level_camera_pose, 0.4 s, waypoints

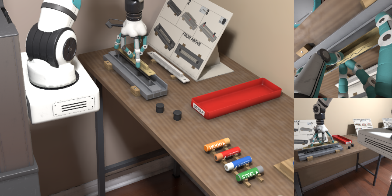R -35 846 1749, 0 100 0, 87 0 49, 8, tips 0 -11 145, 91 -30 144, 7 10 146, -7 10 146, -89 -29 145. Camera 1812, 1 51 86, 100 -2 0
R491711687500600500587500549008t500500500i500500500m500500500r500500500l500500500

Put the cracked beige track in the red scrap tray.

R504711682500600500576500565009t500525481i499500500m489479485r511478484
